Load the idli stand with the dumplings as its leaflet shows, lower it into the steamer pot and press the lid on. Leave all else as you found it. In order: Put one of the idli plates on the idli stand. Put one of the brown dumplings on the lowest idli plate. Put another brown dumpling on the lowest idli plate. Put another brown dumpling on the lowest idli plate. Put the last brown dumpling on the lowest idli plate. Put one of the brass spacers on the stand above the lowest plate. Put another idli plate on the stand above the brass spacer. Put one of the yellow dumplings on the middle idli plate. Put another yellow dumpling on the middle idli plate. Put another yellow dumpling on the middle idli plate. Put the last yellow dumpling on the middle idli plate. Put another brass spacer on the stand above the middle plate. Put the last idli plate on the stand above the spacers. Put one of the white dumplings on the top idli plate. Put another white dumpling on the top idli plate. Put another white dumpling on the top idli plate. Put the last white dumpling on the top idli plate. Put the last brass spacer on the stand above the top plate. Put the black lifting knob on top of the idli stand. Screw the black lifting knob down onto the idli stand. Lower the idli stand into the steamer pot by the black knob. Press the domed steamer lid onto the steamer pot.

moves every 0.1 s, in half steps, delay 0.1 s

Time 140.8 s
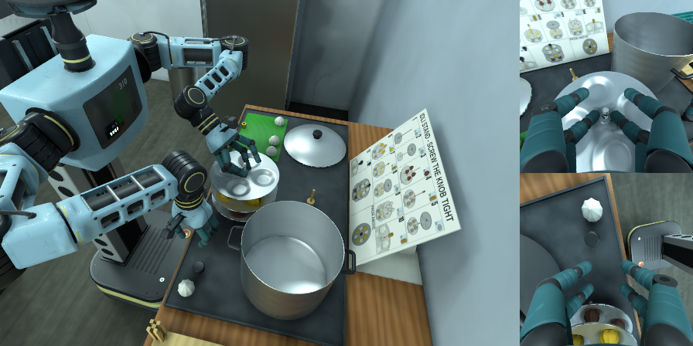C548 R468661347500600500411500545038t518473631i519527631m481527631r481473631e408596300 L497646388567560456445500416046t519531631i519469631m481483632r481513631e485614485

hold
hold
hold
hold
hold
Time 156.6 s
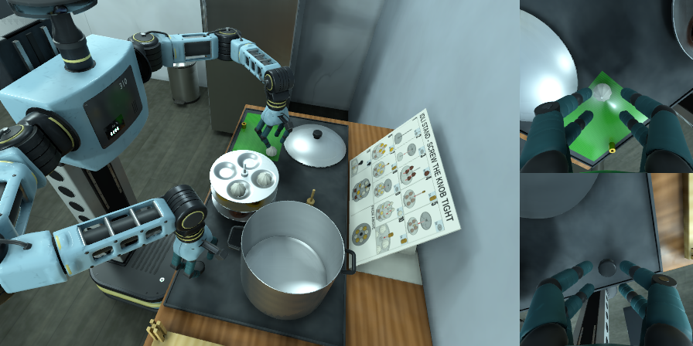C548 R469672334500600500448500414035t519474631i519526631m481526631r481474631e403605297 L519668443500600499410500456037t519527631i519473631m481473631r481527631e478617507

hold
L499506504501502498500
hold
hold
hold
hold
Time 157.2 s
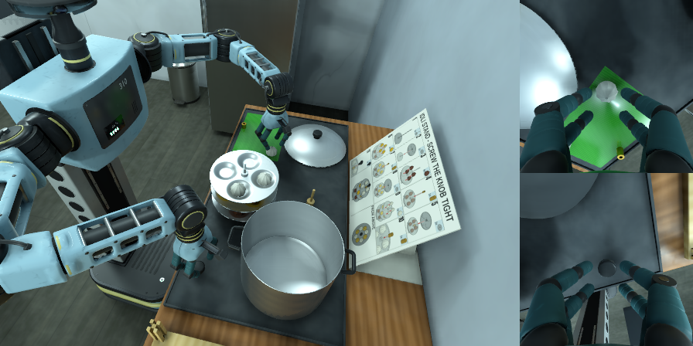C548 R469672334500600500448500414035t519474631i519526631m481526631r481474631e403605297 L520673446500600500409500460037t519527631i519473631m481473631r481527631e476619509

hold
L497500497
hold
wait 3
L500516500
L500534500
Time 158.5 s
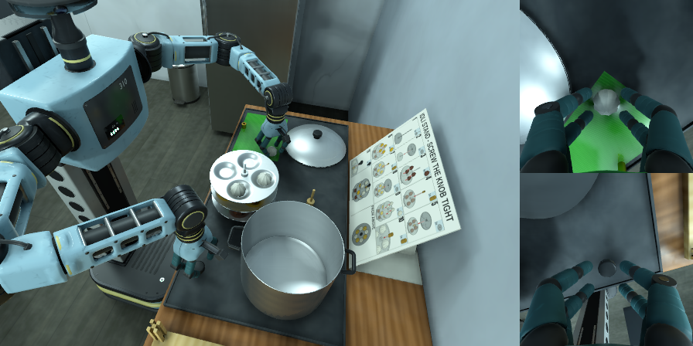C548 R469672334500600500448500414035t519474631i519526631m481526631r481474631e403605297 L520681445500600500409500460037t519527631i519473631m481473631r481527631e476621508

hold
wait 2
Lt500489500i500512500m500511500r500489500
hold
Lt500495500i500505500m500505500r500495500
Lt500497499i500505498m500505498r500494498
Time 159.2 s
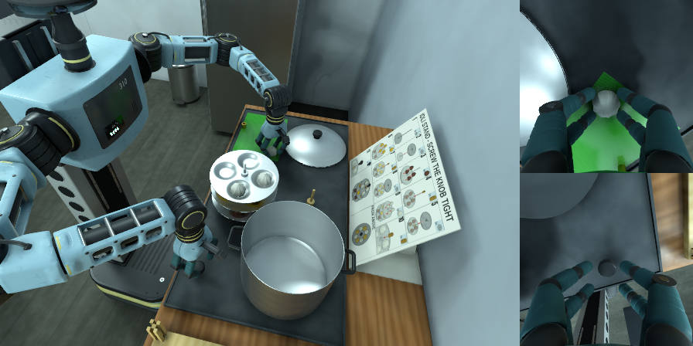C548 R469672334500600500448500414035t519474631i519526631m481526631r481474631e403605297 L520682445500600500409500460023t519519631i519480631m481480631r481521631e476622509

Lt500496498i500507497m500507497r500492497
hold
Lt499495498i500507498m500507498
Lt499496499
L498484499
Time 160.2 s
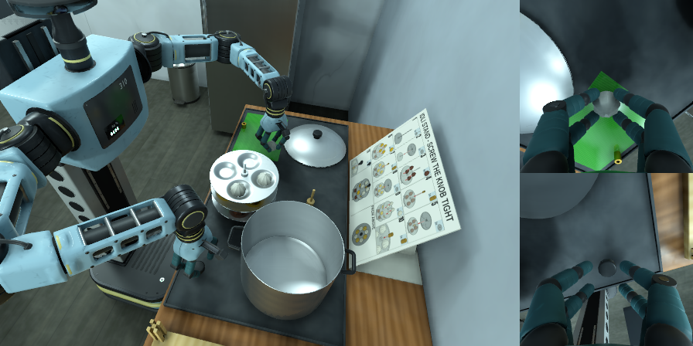C548 R469672334500600500448500414035t519474631i519526631m481526631r481474631e403605297 L518671442501600500409500460017t519517630i519484630m481482630r481517630e477619507

Re502496501 L448392399e529454424
L443402389
L439416381
R499498502 L438430374499500502500e517454393
Re506504500 L443462386e508458406
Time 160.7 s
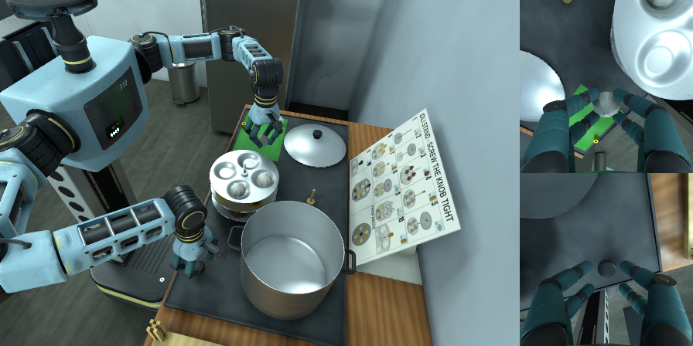C548 R469672334500600500448500414035t519474631i519526631m481526631r481474631e403605297 L508648421501600501409501460016t518517630i519484630m481483630r481517630e483609491

L453502414e504474429
L471530448e502500462
L486538477
L494530495
Lt500497499
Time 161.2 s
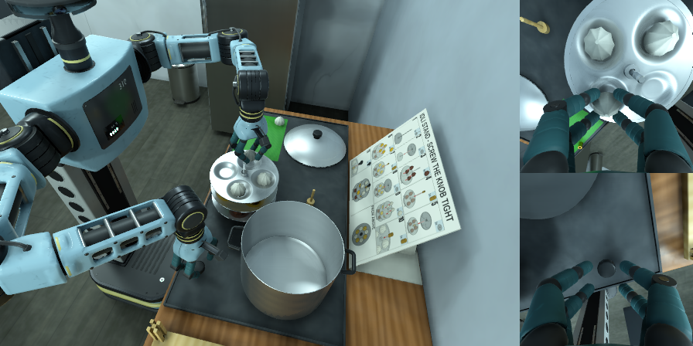C548 R469672334500600500448500414035t519474631i519526631m481526631r481474631e403605297 L499648403500600500409500460016t518517630i519484630m481483630r481517630e485605477

hold
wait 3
L500500503
Li499504499r499495499
L500500503i499504499r499495499
Li499504499m499506499r499495499
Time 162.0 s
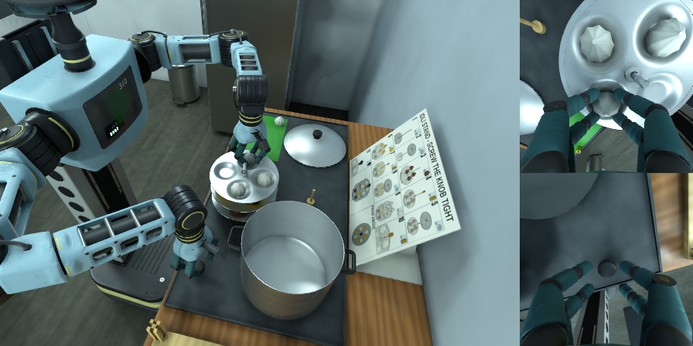C548 R469672334500600500448500414035t519474631i519526631m481526631r481474631e403605297 L499650403500600500409500460016t518516630i519484630m481483630r481517630e485606477

Li499504499m499506499r499495499
Li499504499m499505499r499495499
Li499504499m499505498r499495499
Li499504499m499505498r499495498
Lt500498499i500502499m500503499r500498499
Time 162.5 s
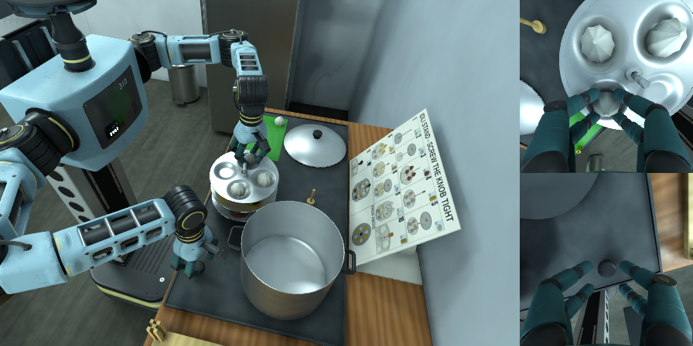C548 R469672334500600500448500414035t519474631i519526631m481526631r481474631e403605297 L500650403500600500409500460016t518516630i519484630m481483630r481517630e485606477

L497496503t500499500i500500499m500500501r500500499
L497494503t500502500i500498500m500498500r500502500
L499492504t500505500i500496500m500496500r500504500
L500478503t500510501i500491501m500491500r500509501
L499454502i500491501m500491500r500509501
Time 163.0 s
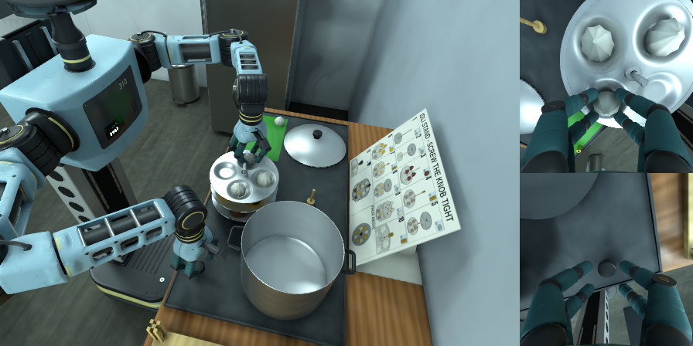C548 R469672334500600500448500414035t519474631i519526631m481526631r481474631e403605297 L499649403500600500409500460022t519520630i519481630m481481631r481519630e485606477

L507446525
L520462568m500497500r500503500
L536486608
L545506634
L548520646
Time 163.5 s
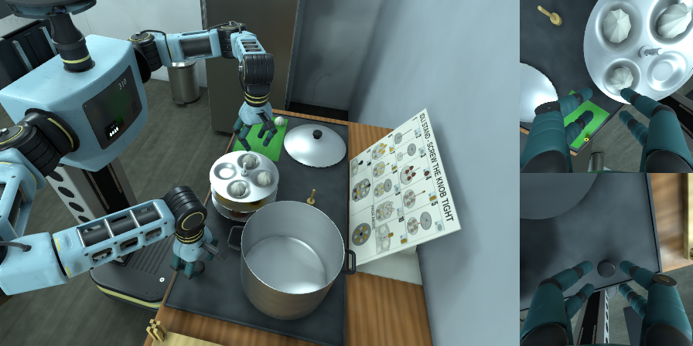C548 R469672334500600500448500414035t519474631i519526631m481526631r481474631e403605297 L505642418500600499408500460037t519527631i519474631m481473631r481527631e483604490

L550528647
L548534646
L547540644
L546544641
L546550641
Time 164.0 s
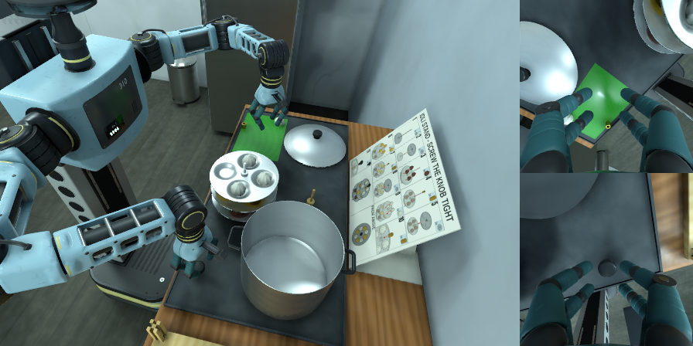C548 R469672334500600500448500414035t519474631i519526631m481526631r481474631e403605297 L514649445500600499408500460037t519527631i519473631m481473631r481527631e477608509

L546556639
L545560637
L543564633
L543568633
L538568615
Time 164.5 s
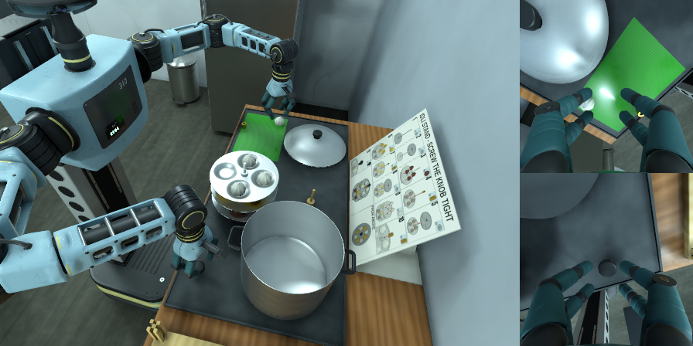C548 R469672334500600500448500414035t519474631i519526631m481526631r481474631e403605297 L524661475499600499409499460037t519527631i519473631m481473631r481527631e467613523

L527566587
L516552554
L507530525
hold
L499502502
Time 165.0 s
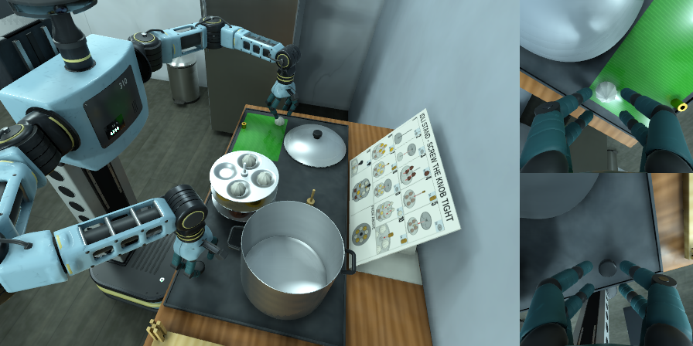C548 R469672334500600500448500414035t519474631i519526631m481526631r481474631e403605297 L530673490500600500409499460037t519527631i519473631m481473631r481527631e462616527

hold
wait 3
L495498496
hold
hold
hold
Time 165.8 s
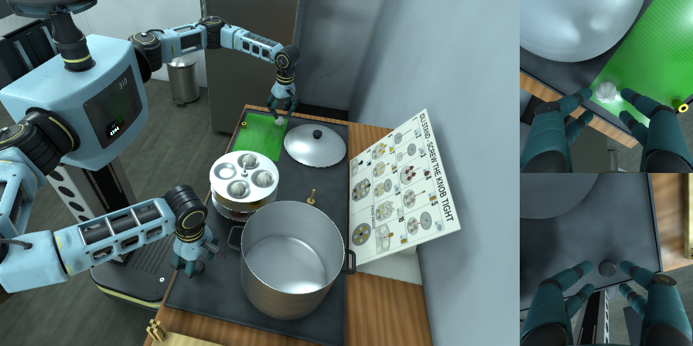C548 R469672334500600500448500414035t519474631i519526631m481526631r481474631e403605297 L529673490500600500409500460037t519527631i519473631m481473631r481527631e462616527

hold
L498516499
L500534497e508502494
L500544497
L500540500
L499530502
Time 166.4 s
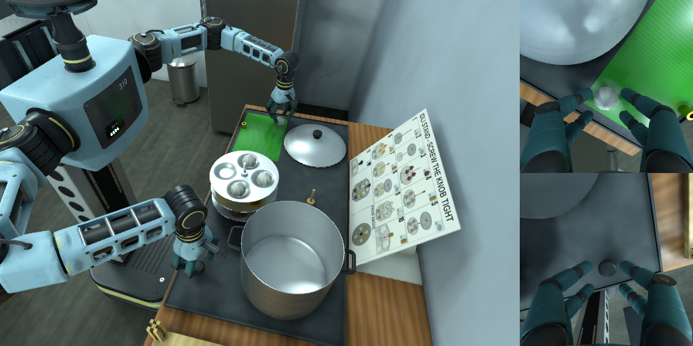C548 R469672334500600500448500414035t519474631i519526631m481526631r481474631e403605297 L530679489500600500409500460037t519527631i519473631m481473631r481527631e463616527

L499520502
L497510500
hold
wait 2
Lt500494500i500506500m500505500r500494500
Lt500488500i500512500m500512500r500488500
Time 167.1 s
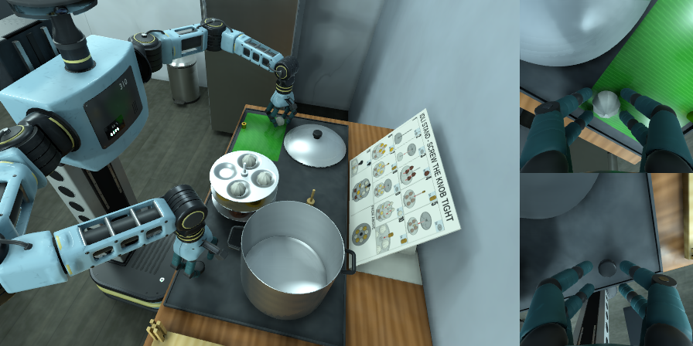C548 R469672334500600500448500414035t519474631i519526631m481526631r481474631e403605297 L529682489500600500409500460037t519527631i519473631m481473631r481527631e463617527

Lt500496500i500503500m500503500r500497500
Lt500496498i500507498m500507498r500493498
Lt500496498i500508497m500508497r500492497
hold
hold
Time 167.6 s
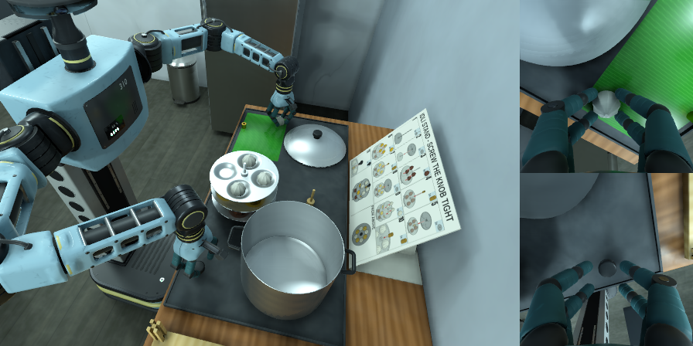C548 R469672334500600500448500414035t519474631i519526631m481526631r481474631e403605297 L529682489500600500409500460021t519519630i519482630m481481630r481519630e463617527

Lt500496499i500505499m500506499r500494499
L497494500
L494472495
L488444487
L467422458500498500500
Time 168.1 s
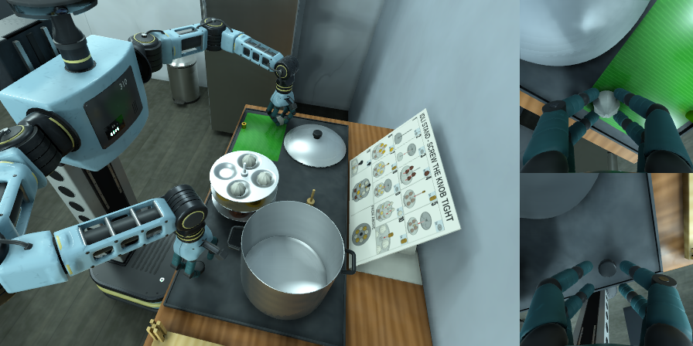C548 R469672334500600500448500414035t519474631i519526631m481526631r481474631e403605297 L529680489500600500409500460018t519517630i519483630m481482631r481518630e463616527

L447410430500496500500
L427414404500494500500m500506498
L417420391500494500500
L414428385499494502500
L414432383500494503500
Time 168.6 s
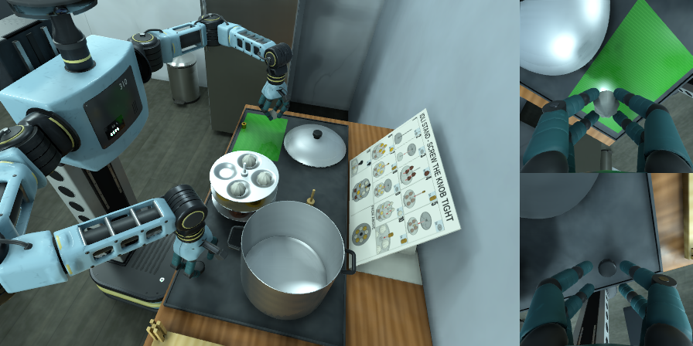C548 R469672334500600500448500414035t519474631i519526631m481526631r481474631e403605297 L519664474501600500410501457018t519517630i519483630m481482630r481517630e463613527

L415436378500492503500e544478453
L419442374e552474437
L424448368499494502500
L428456363499492502500
L432462359499492502500
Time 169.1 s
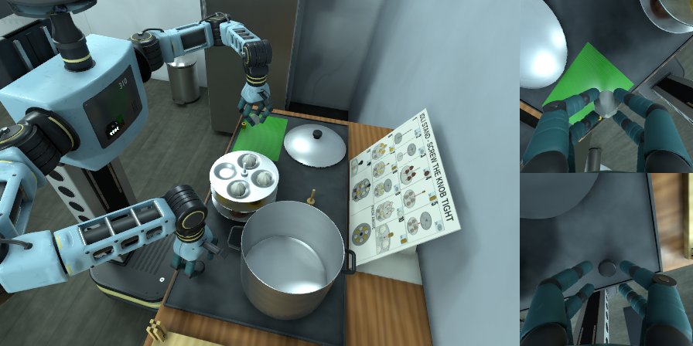C548 R469672334500600500448500414035t519474631i519526631m481526631r481474631e403605297 L502650448501600501412501453017t519517630i519483630m481483630r481517630e472609517

L438468355499492502500
L442474351499494502500
L447480348497494500500
L451486346497492500500e521474354
L453492353497492500500
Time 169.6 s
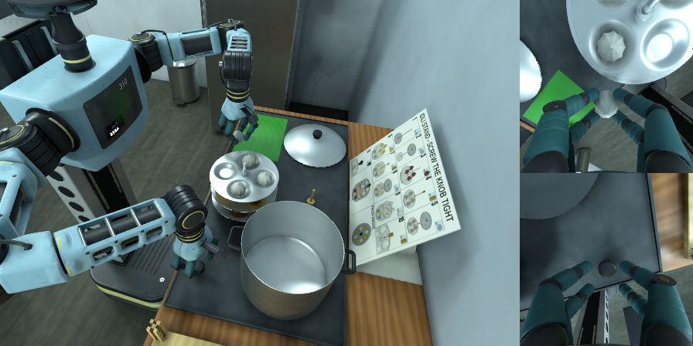C548 R469672334500600500448500414035t519474631i519526631m481526631r481474631e403605297 L490644417500600501415501448017t519517630i519483630m481483630r481517630e483605491

L461512381
L472532417498496499500
L484540454
L492536482
L495524496
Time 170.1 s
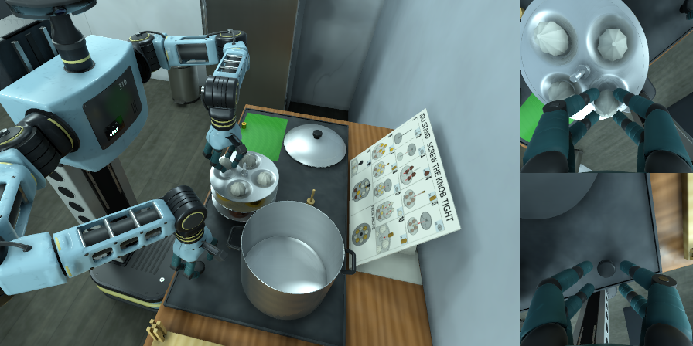C548 R469672334500600500448500414035t519474631i519526631m481526631r481474631e403605297 L483647393500600501417501444017t519517630i519483630m481483630r481517630e484603468

hold
hold
L499500502
hold
hold
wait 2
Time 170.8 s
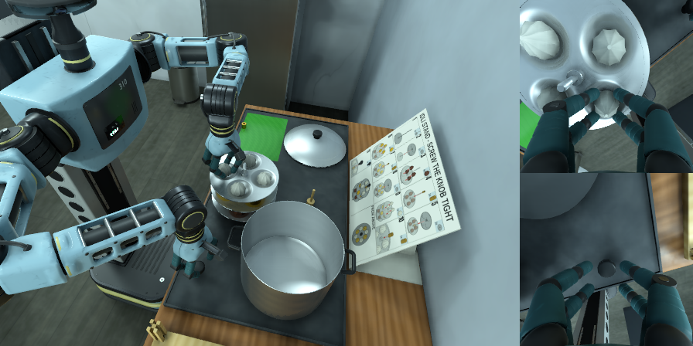C548 R469672334500600500448500414035t519474631i519526631m481526631r481474631e403605297 L482650392500600500417500444017t519517630i519483630m481483630r481517630e484604468

L500500506
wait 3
L497498503
hold
hold
Lt500499500i500502499m500503499r500498499
L499496502t500501500i500499500m500499500r500499500
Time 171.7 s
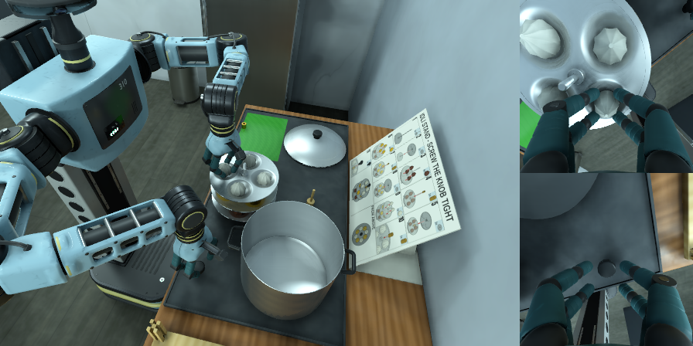C548 R469672334500600500448500414035t519474631i519526631m481526631r481474631e403605297 L483650393500600500417500444017t519517630i519483630m481483630r481517630e484604469

L499492502t500502500i500498500m500498500r500502500
L499486502t500504500i500496500m500496500r500504500
L499466504t500508500i500492500m500492500r500509500
L498448511t500507501i500492501
L498452548500490500500t500505501m500494501
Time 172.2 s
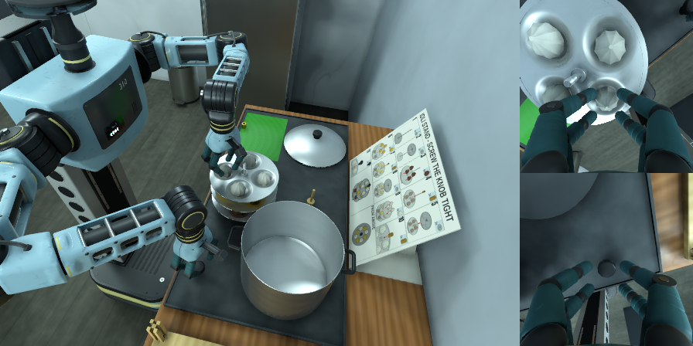C548 R469672334500600500448500414035t519474631i519526631m481526631r481474631e403605297 L483647393500600500417500444029t519523630i519478630m481477630r481522630e484603468

L496472592500480500500
L496496629499472502500t500501500
L496512648499468502500t500501500i500499500r500501501
L499524653502466501500
L503530651502466501500
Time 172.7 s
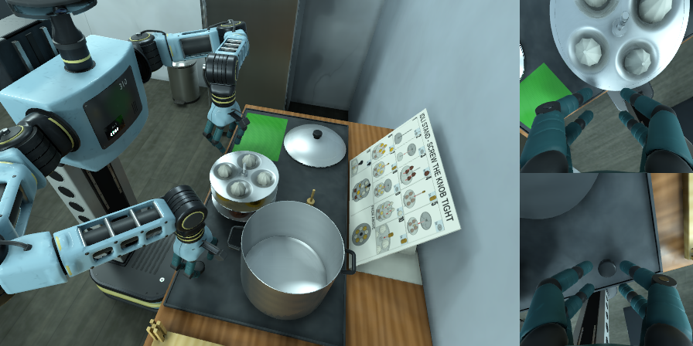C548 R469672334500600500448500414035t519474631i519526631m481526631r481474631e403605297 L482643415501600499427500431037t519527631i519474631m481473631r481527631e484603487

L510538650503466503500
L517544648503466503500
L525550644503466503500
L532556642503468500500
L539562638503468500500
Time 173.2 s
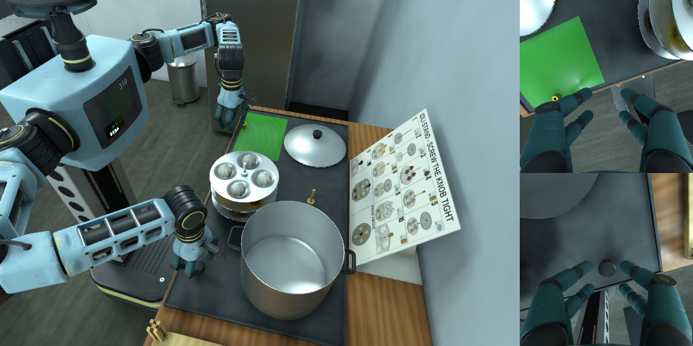C548 R469672334500600500448500414035t519474631i519526631m481526631r481474631e403605297 L486652446500600499447499415037t519527631i519473631m481473631r481527631e471609518

L544568632503470500500
L547570629503470500500
L547572623503472500500
L538570599501476498500
L528564572501484498500
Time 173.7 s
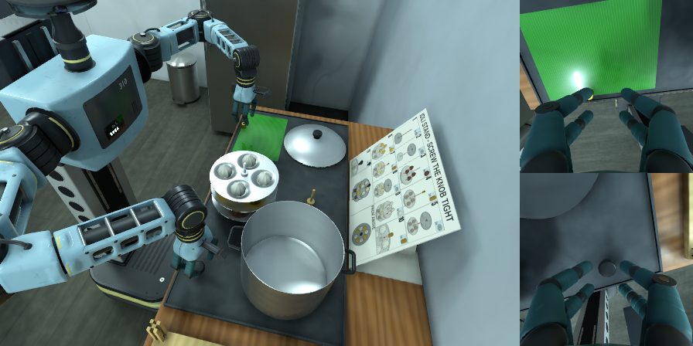C548 R469672334500600500448500414035t519474631i519526631m481526631r481474631e403605297 L496667473500600499467499406037t519527631i519473631m481473631r481527631e452613535

L514544539
L505522518501496498500
hold
hold
hold
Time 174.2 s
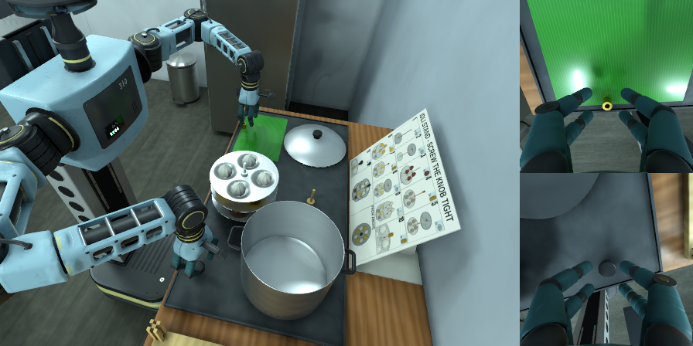C548 R469672334500600500448500414035t519474631i519526631m481526631r481474631e403605297 L499674480500600500472500404037t519527631i519473631m481473631r481527631e448614537

hold
hold
L498500499
L497500497
hold
hold
L498498499
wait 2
L498514499t500497499i500505499m500506499r500494499
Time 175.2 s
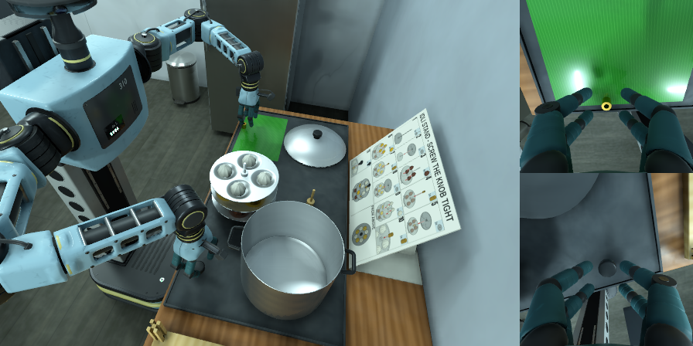C548 R469672334500600500448500414035t519474631i519526631m481526631r481474631e403605297 L499674480500600500472500404037t519527631i519473631m481473631r481527631e448614537

L498528499t500486496i500522493m500522493r500478493
L498536499t500495499i500508498m500508498r500491498
L500534500t500484495i500523491m500523491r500476491
L499526502t500504502i500492503m500492503r500508503
L499518502
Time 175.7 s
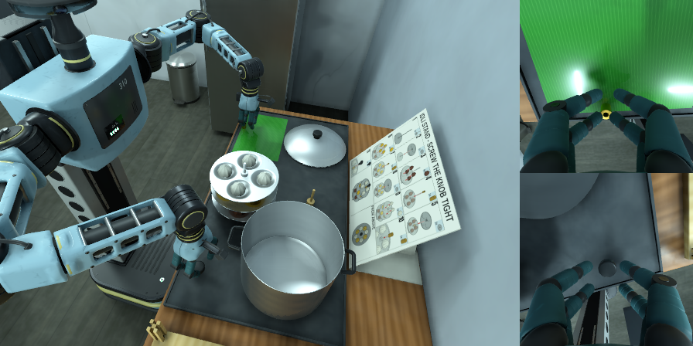C548 R469672334500600500448500414035t519474631i519526631m481526631r481474631e403605297 L499680479500600500472500404007t519514628i519491626m481490626r481509626e449615537

Lm500485505r500516505
Lm500483506r500517505
Lm500481507r500506502
Lm500480507r500501500
Lm500485505r500498499
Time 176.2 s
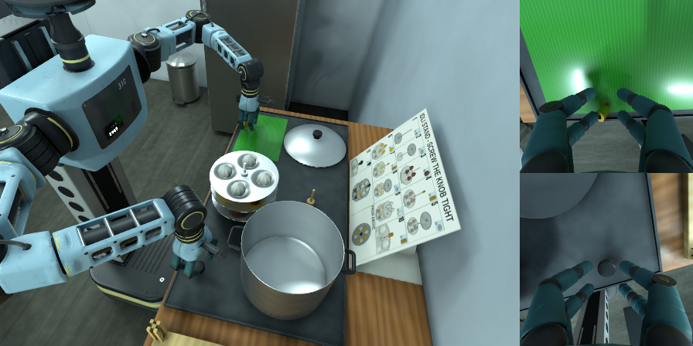C548 R469672334500600500448500414035t519474631i519526631m481526631r481474631e403605297 L499681480500600501472500404027t519522631i519479631m481476631r481524632e449615537

Lm500500501
Lm500507499r500499500
Lm500516498r500491501
Lm500514499r500491501
Lm500513499r500490500
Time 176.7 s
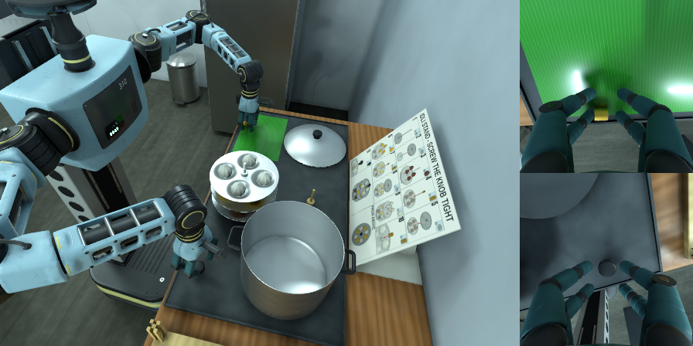C548 R469672334500600500448500414035t519474631i519526631m481526631r481474631e403605297 L499682480500600500472500404027t519522631i519478631m481478632r481519631e449615537

Lm500510499r500492499
Lm500513498r500490498
Lm500513497r500487497
Lm500513497
Lr500487497
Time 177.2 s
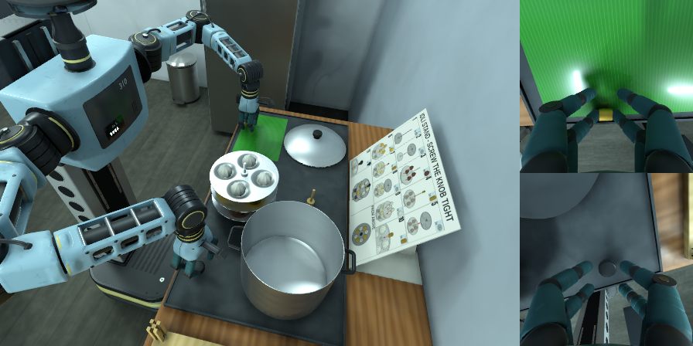C548 R469672334500600500448500414035t519474631i519526631m481526631r481474631e403605297 L499682480500600500472500404027t519522631i519478631m481484633r481515633e449615537

hold
hold
L498476493
L499452480
L498428448e537490479
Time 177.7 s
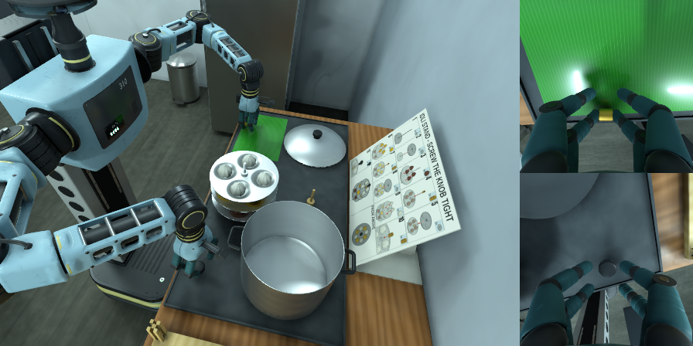C548 R469672334500600500448500414035t519474631i519526631m481526631r481474631e403605297 L499680479500600500472500404027t519522631i519478631m481485634r481514634e449615537

L498416414e564488460
L501410387e585484442
L501412374
L501416368
L499420364
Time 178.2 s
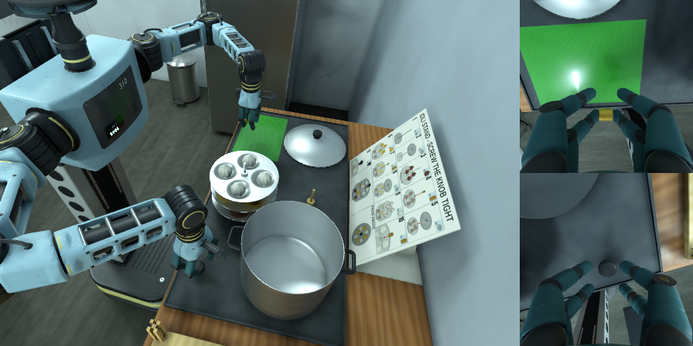C548 R469672334500600500448500414035t519474631i519526631m481526631r481474631e403605297 L499662458500600500472500404027t519522631i519478631m481485634r481514634e462613528

L498424363
L498428360
L499434358e561462370
L499438356
L500444354
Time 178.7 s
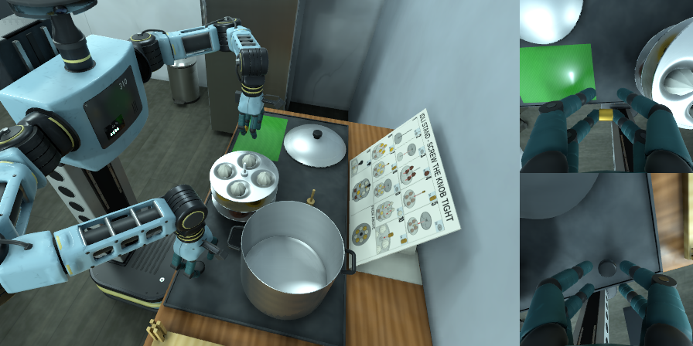C548 R469672334500600500448500414035t519474631i519526631m481526631r481474631e403605297 L500646428500600500472500404027t519522631i519478631m481485634r481514634e479607504

L499448353
L499454353
L499460358
L501478384
L500496415
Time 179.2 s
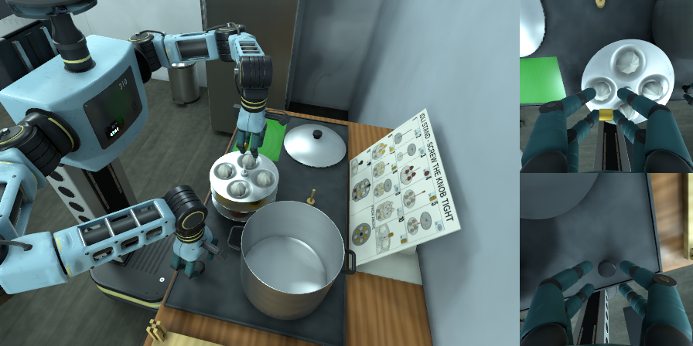C548 R469672334500600500448500414035t519474631i519526631m481526631r481474631e403605297 L500636394499600501472501404027t519522631i519478631m481485634r481514634e483598466

L501504453
hold
hold
hold
hold
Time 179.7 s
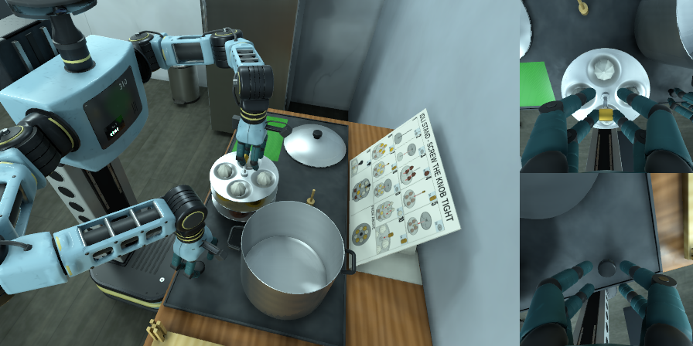C548 R469672334500600500448500414035t519474631i519526631m481526631r481474631e403605297 L501636388500600500472500404027t519522631i519478631m481485634r481514634e482598460

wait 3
L499500504
L500500506
hold
L499498504
L497498503
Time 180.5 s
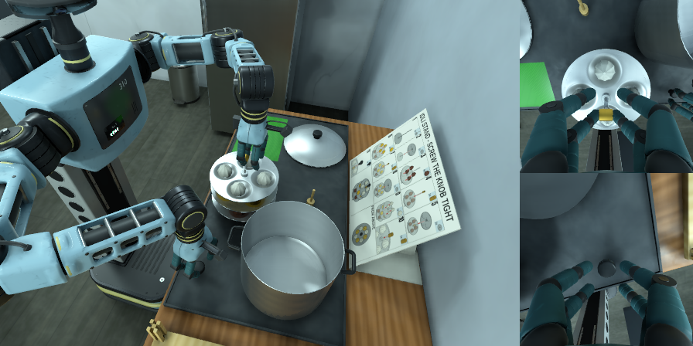C548 R469672334500600500448500414035t519474631i519526631m481526631r481474631e403605297 L501636388500600500472500404027t519522631i519478631m481485634r481514634e482598461

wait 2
L497502500
L497506500
L497510500
L499512502
hold
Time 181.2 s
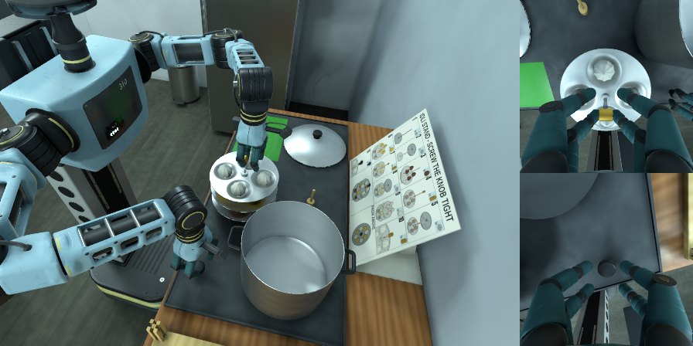C548 R469672334500600500448500414035t519474631i519526631m481526631r481474631e403605297 L501638388500600500472500404027t519522631i519478631m481485634r481514634e482599461

hold
hold
L499504502
L499506502
hold
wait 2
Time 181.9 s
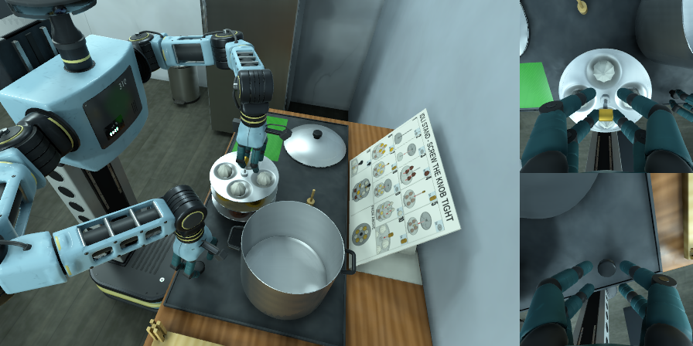C548 R469672334500600500448500414035t519474631i519526631m481526631r481474631e403605297 L501639388500600500472500404027t519522631i519478631m481485634r481514634e482599461

L497496503
L497488503
hold
L499490504
hold
hold
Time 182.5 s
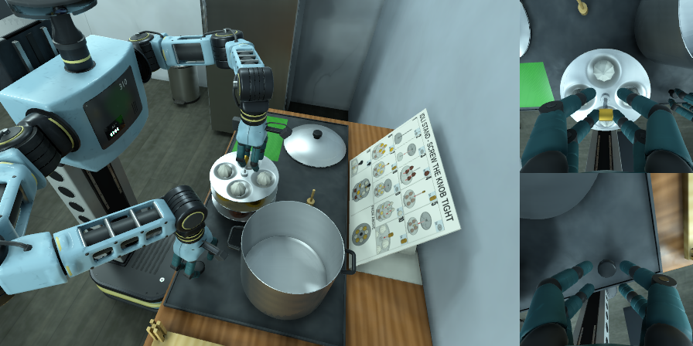C548 R469672334500600500448500414035t519474631i519526631m481526631r481474631e403605297 L501637388500600500472500404027t519522631i519478631m481485634r481514634e482599461

L499498502
hold
hold
L499500504
L499502507
L499506507
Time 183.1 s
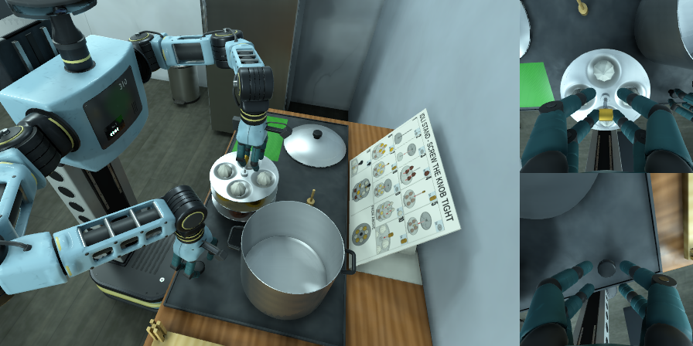C548 R469672334500600500448500414035t519474631i519526631m481526631r481474631e403605297 L501637388500600500472500404027t519522631i519478631m481485634r481514634e482598461

L498510506
L499508504
hold
hold
L499494502
L499490502
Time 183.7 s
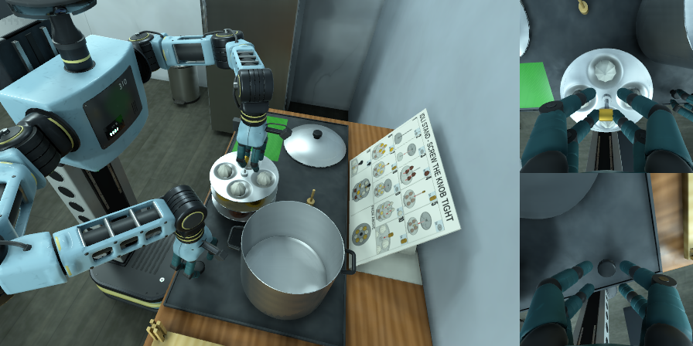C548 R469672334500600500448500414035t519474631i519526631m481526631r481474631e403605297 L501638388500600500472500404027t519522631i519478631m481485634r481514634e482599461

L499488502
L497492503
hold
hold
hold
